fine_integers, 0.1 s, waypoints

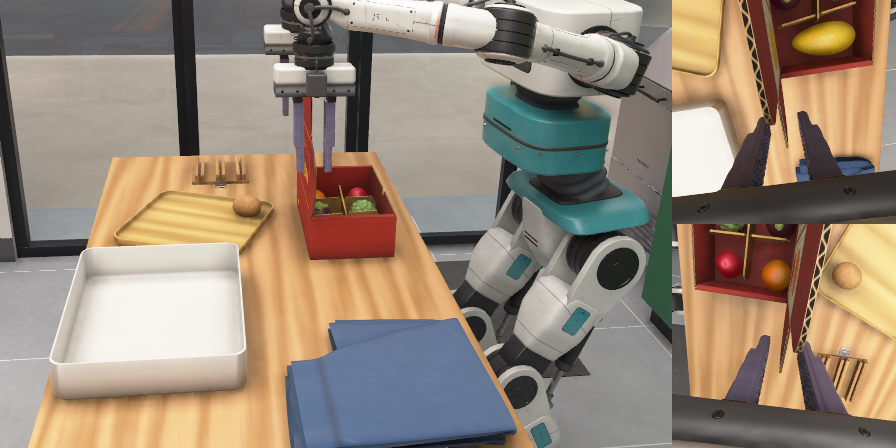R 561 -77 198, -1 -8 -100, 99 -15 0, 34. L 609 241 198, 1 8 -100, -99 15 0, 34. Base. Camera 957 1524 691, -26 -87 -41, -96 28 3
56090,-7704,19826,23366,20163,-949,3401,60929,24097,19761,-20096,23395,819,3367,0,0,0

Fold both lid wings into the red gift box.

56058,-7645,19787,23365,20172,-933,1,60935,24078,19795,-20080,23365,783,0,18,9,-1
